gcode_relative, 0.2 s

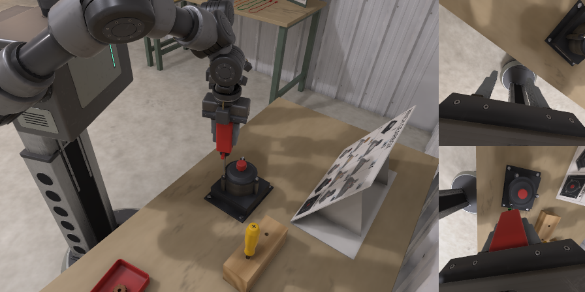R 515 -59 1089, 0 0 -100, 100 2 0, 42. L 431 201 1032, -1 0 -100, 0 -100 0, 59. Base. Camera 662 -694 1616, -19 74 -65, 97 26 2

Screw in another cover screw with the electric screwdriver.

T1 G91 G1 X-0.5 Y0.1 Z5.0 A0.3 B-0.5 C2.0 S31.7
